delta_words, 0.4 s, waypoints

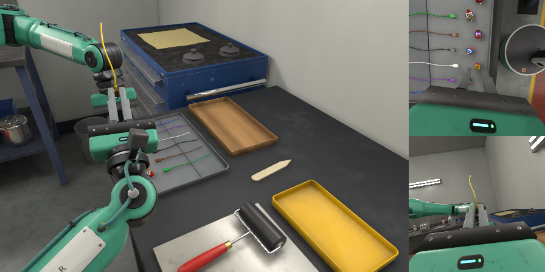R -162 235 470, -27 -48 83, 94 5 33, 9. L -217 432 623, 16 95 -27, -93 5 -35, 28. Camera 483, 1 57 82, 100 -2 0

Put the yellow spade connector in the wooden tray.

R right 0 close 9 L right 12 up 80 near 30 tipnear 13 cw 1 tipright 2 close 8
